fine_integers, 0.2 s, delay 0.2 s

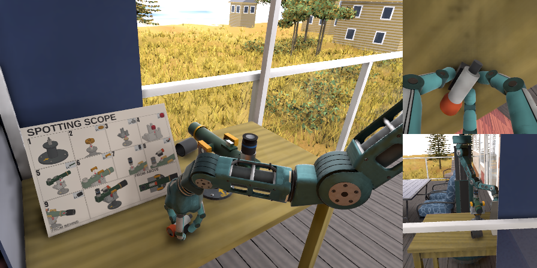R 467 314 21, 0 0 -100, -96 -29 0, 32, tips 0 -34 153, 17 10 153, -16 9 153. Base. Camera 9 572 589, 74 -49 -46, -53 -84 4
46666,31356,2050,25236,-18684,37,3151,0,-3371,15300,1687,974,15305,-1643,949,15315,0,0,0

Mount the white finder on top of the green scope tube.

46681,31367,5591,25238,-18685,37,2610,0,-3073,15149,1566,893,15261,-1325,738,15106,-10,0,2
